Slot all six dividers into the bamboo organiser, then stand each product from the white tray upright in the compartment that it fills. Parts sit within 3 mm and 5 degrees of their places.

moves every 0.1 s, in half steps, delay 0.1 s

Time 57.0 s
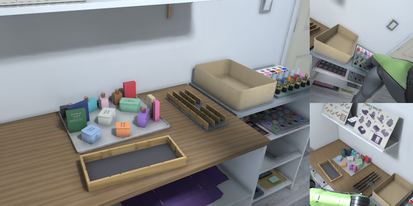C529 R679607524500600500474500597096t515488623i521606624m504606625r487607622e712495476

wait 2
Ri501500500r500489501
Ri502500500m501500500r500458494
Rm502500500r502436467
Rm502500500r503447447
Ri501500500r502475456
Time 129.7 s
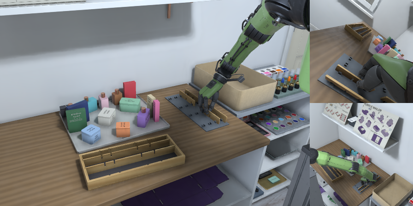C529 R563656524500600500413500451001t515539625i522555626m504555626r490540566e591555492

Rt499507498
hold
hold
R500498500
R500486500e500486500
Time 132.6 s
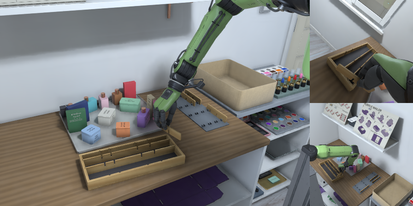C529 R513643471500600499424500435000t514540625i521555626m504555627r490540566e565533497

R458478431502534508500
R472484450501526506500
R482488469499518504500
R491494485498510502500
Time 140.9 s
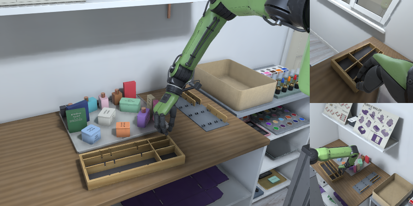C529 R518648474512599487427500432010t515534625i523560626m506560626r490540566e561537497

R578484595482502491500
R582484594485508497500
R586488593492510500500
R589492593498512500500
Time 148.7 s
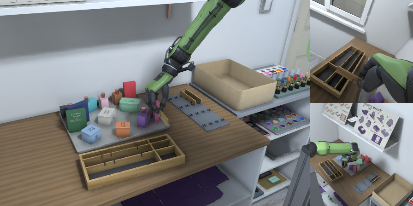C529 R505631479505598479412494453000t515539623i521554626m504553624r490540566e564526497

R445462397
R457460405498502502500
R473466426498502502500
R484476450
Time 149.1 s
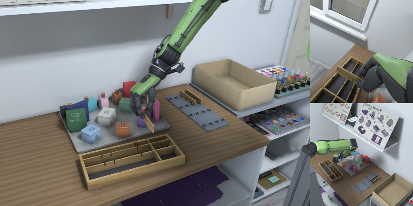C529 R493623457503598478412492454000t515539623i521554626m504553624r490540566e555522496

R493488477
hold
hold
hold
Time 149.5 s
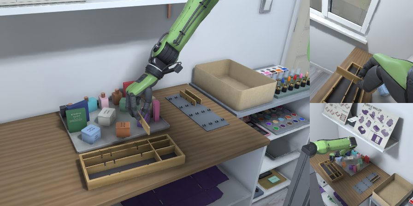C529 R491620450502597478411491454000t515539623i521554626m504553624r490540566e553520495

hold
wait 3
R502502500
R502514498e500514500
R500530498e498530500
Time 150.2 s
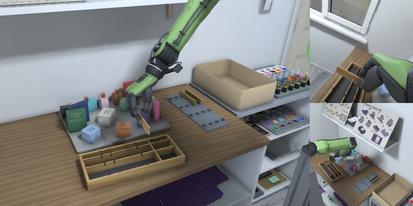C529 R491620450502597477411491454000t515539623i521554626m504553624r490540566e554521495

R500544498e502544500
R498554500e508554500
R498558500e513558502
R498556498e508554500
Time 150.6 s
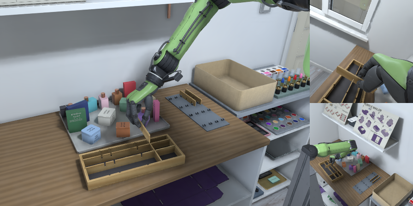C529 R492628450501597477411491455000t515539623i521554626m504553624r490540566e554529496

R497552496e502548500
R495550497e498544500
R495552497e500544500
R496552499e500546500
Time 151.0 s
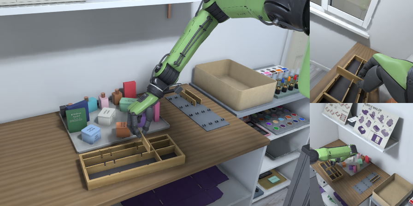C529 R492639450500597477411490455000t515539623i521554626m504553624r490540566e555540496

R498544498e494540499
R496530499e487526498
hold
R500502498
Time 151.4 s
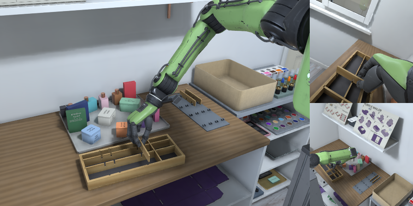C529 R492647450502597477411491454000t515539623i521554626m504553624r490540566e554548495

hold
hold
hold
hold
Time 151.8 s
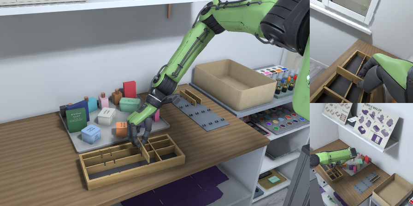C529 R492647450502597477411491454000t515539623i521554626m504553624r490540566e554548495

hold
hold
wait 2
R498498498498498500500
R496494499498496500500
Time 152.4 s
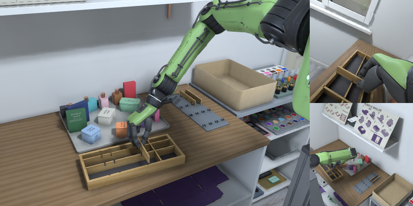C529 R492647450502597477411491454000t515539623i521554626m504553624r490540566e554549495

hold
R498498500500500498500
R500500500
hold
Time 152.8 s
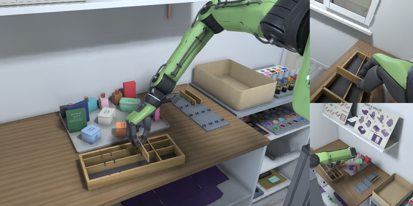C529 R491647450502597476412491453000t515539623i521554626m504553624r490540566e553548495

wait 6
R500500498500502500500
hold
R500500500
hold
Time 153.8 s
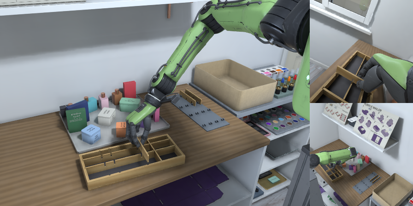C529 R491647450502597476412491454000t515539623i521554626m504553624r490540566e553548495

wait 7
R500502500
R500512500e498512500
R500522498e498522500
R498522498e498522500
hold
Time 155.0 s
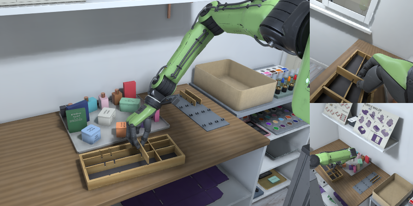C529 R491649450502597476412491454000t515539623i521554626m504553624r490540566e553550495

R500502500
hold
hold
hold
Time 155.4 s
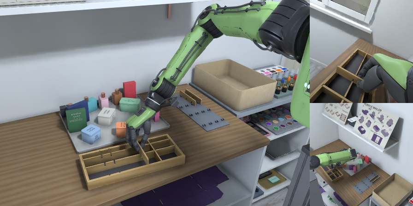C529 R491651450502597476412491454000t515539623i521554626m504553624r490540566e553552495

hold
R500510500e498510500
R500524500e498524500
R500534500e498534500
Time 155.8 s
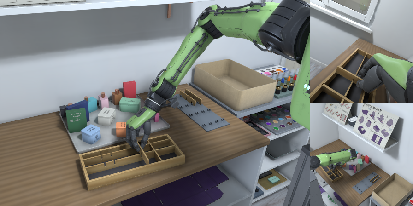C529 R491652450502597476412491454000t515539623i521554626m504553624r490540566e553553495

R500530498e498528500
hold
hold
Rt499501501i499500500m499502501
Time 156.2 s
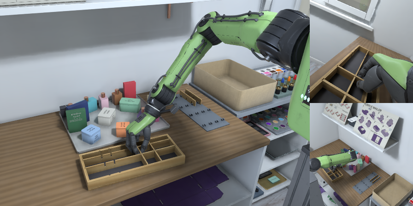C529 R491657450502597476412491454000t515538623i521554625m504553624r490540566e553558495

R500500500t499502502m499504503
Rt499503502m498505503
Rt499497501i499504500m499508501
R500500500t499494499i500507501m500505499
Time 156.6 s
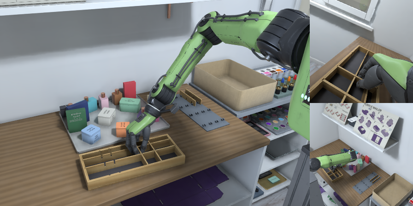C529 R491657450502597476412491454003t514538626i521555626m503557627r490540566e553558495

Rt500495497i500507500
Rt500494497i501503500m501500499
Rt500499498i501500499
Rt500501500
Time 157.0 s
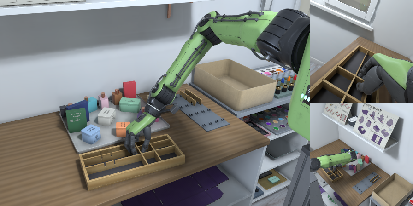C529 R491657450502597476412491454014t514532623i521562626m504561626r490540566e553558495

Rt500502501
hold
hold
hold
hold
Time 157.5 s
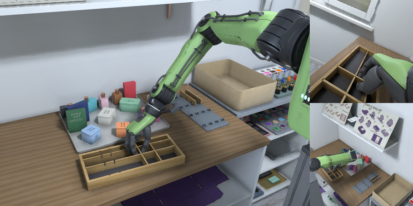C529 R491657450502597476412491454012t514534624i521561625m504561625r490540566e553558495

R500490500e498490500
R500474500e498474500
R500456500e496458499
R502446500e494448499
R504444499e492448500
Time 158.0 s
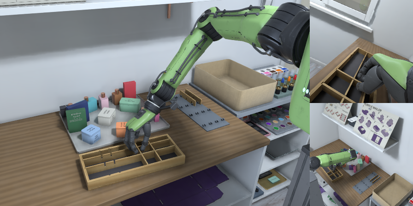C529 R490652450503597476412491454012t514534624i521561625m504561625r490540566e552553495

R504448501e498452498
R504460501500500502500e506462501
R504476501e508478500
R502492500
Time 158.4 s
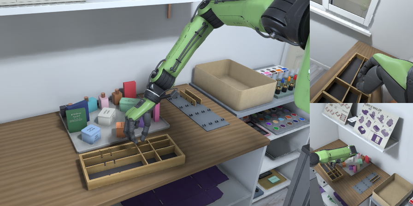C529 R491642450503597476412491454012t514534624i521561625m504561625r490540566e552543495

hold
hold
hold
hold
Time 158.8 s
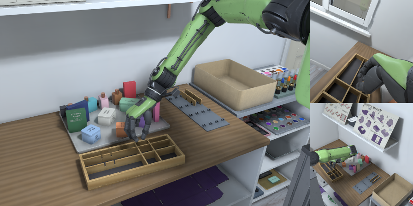C529 R491641450502597476412491454012t514534624i521561625m504561625r490540566e553542495

B500500495
B499500483
B497500467
R502500502 B496500452
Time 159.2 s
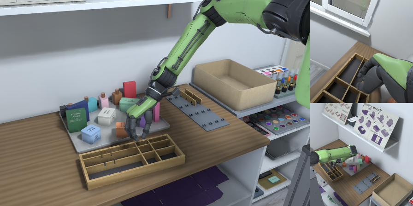C529 R492641452502597476411491455012t514534624i521561625m504561625r490540566e555542496

R503500504 B495500441
B494500432
R500500500 B493500428
B493500426
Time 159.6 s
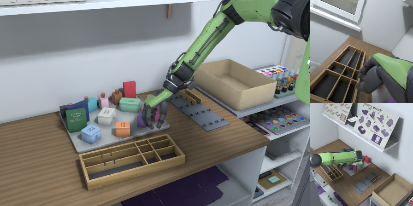C529 R507641471498597476405491470012t514534624i521561625m504561625r490540566e576542505

B494500429
B494500434
B495500444
B496500456
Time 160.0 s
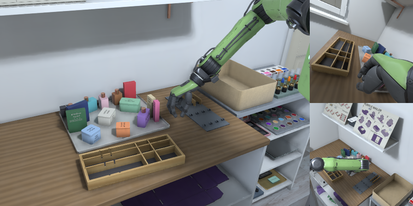C529 R530641492493597477401491491012t514534624i521561625m504561625r490540566e605542510

B498500471
B499500486
R495500497
hold
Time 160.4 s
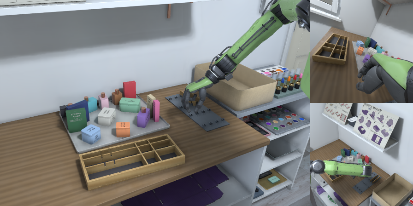C529 R542641500491597478400491500012t514534624i521561625m504561625r490540566e618542511

hold
hold
hold
R489496518502508502500t501500500i502500500m502500500
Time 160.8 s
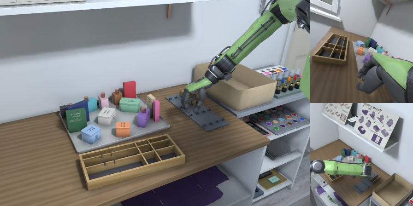C529 R541641499491597478400491500012t514534624i521561625m504561625r490540566e617542511

R477492541505516503500t502505499i502498499m502498499r500500499
R465488570507528507500t501500500i502499500m502499500r501500500
R458484588508540509500t501504499i501499500m501498499
R468490586505552507500t500497501m501500501r500500501
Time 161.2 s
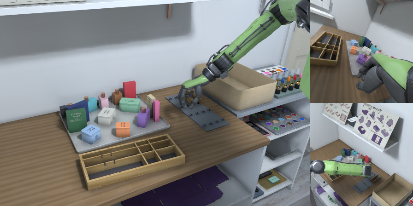C529 R537639507486597482401488511008t515536624i523560625m506560625r490540566e617543510

R481498571502558508500t500498501
R492506561502562508500m500501500
R497510558504562507500
R501506565507560507500
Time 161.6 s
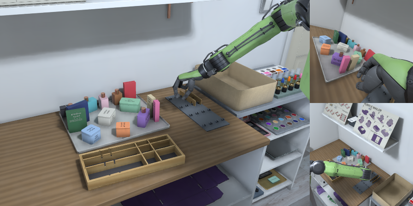C529 R531638524476597492414483549011t515534624i524560625m507560626r490540566e620550508

R501502575509560506500
R502498583511560506500
R502496585509560506500
R506494584507560507500
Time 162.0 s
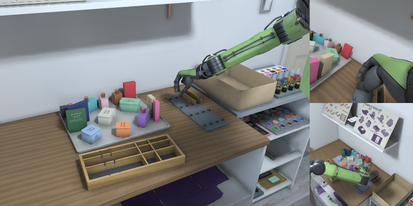C529 R532639540471595509444476579011t515534625i524560625m506560625r490540566e622561504

R510494580505562505500
R514494573503562504500
R517496566500560502500
R519498555496560503500
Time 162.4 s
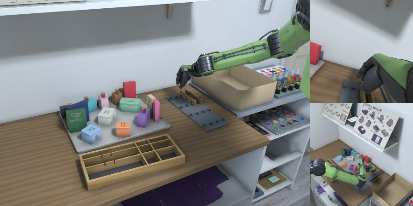C529 R534639557475594524485472595011t515534625i524560625m506560625r490540566e615573499

R521502543493560504500
R520506531490560502500
R520510519486560501500
R515514505482558502500
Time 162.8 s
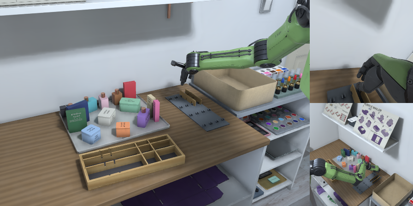C529 R538640567485595528528477593011t515534625i524560625m506560625r490540566e601580495

R514516497480556504500
R513518491480556504500
R516520489481556506500
R526522495487550509500
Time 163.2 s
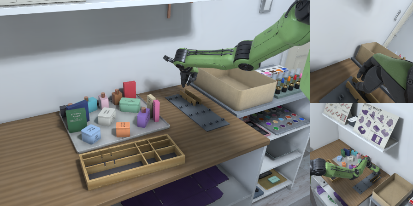C529 R541644567493598519564490576011t515534625i524560625m506560625r490540566e583580492

R536522505494542509500
R536518509499530506500
R528510509501518504500
R515504505500510502500
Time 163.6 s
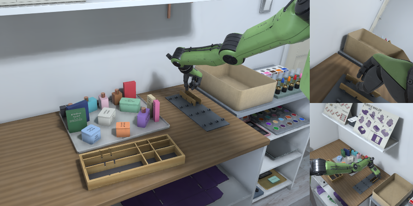C529 R547649567492599514585499553011t515534625i524559625m506560625r490540566e572574492

hold
R500500500
hold
hold
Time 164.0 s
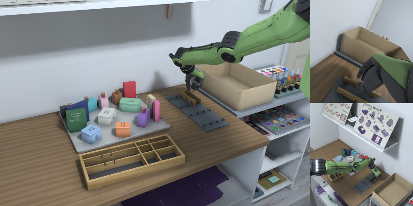C529 R549649568491599515587500549011t515534625i524559625m506560625r490540566e571573492

R500510500e502512500
R500526500e502528500
R500536500e502538500
R498534500e502534500
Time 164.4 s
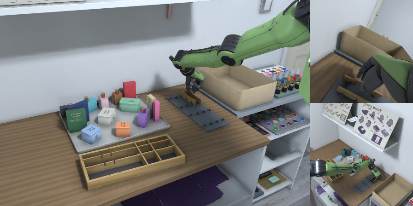C529 R549653567492599515587500549011t515534625i524559625m506560625r490540566e571576492

R500522500e502522500
R500506500
hold
hold
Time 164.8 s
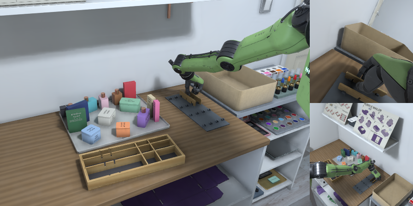C529 R549657568492599515587500549011t515534625i524559625m506560625r490540566e571581492

hold
Rt500505500i497493500m498494501
hold
Ri498495500m498495500
Ri499499500
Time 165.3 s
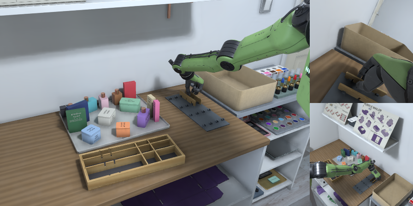C529 R549657568492599515587500549004t515537625i522555626m505556626r490540566e571581492

Rt500504499
Rt500506498m500499499
Rt500507498i500499499
Rt500507498m500498499
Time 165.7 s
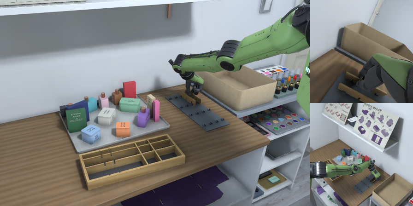C529 R549657568492599515587500549002t515538625i521555626m504555626r490540566e571581492

Rm500497499
Ri501496498m500496498
hold
hold
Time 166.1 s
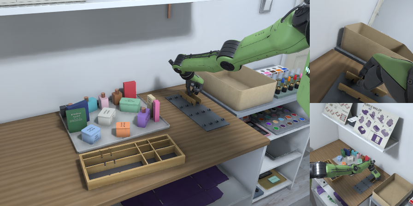C529 R549657568492599515587500549001t515540624i521556625m504555626r490540566e571581492

R500496500
R500486500e502486500
R500470500e502472500
R500456498e502462500
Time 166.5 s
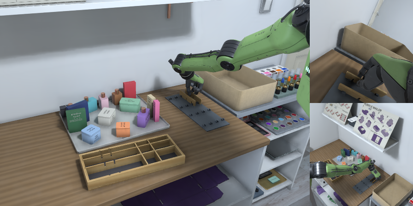C529 R549656568492599515587500549000t515540624i522555625m504555625r490540566e571580492

R502448498e504458501
R502446498e502454502
R502450500e502454502
R500452500e500456500
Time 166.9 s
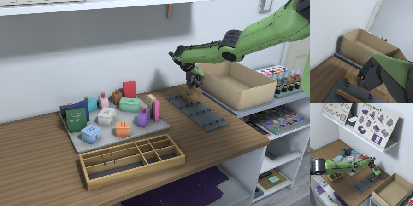C529 R549645568493599515587499549000t515540624i522555625m504555625r490540566e572571492

R500454498e500456500
R500452498e502456500
R502454498e502456500
R502456498e500456500
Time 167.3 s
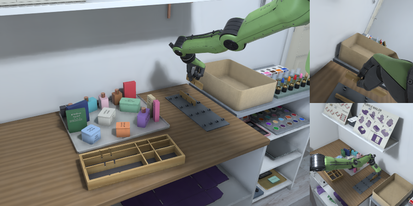C529 R549635568492599515587499549000t515540624i522555625m504555625r490540566e572561492

R502466498e500458498
R500480498e500472498
Re500488500
hold
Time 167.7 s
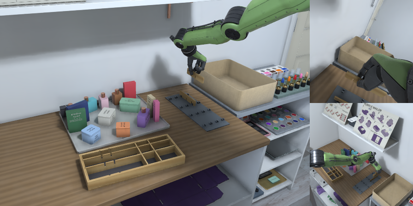C529 R549628567492599515587500549000t515540624i522555625m504555625r490540566e571552492

hold
R500498502
hold
B500500503
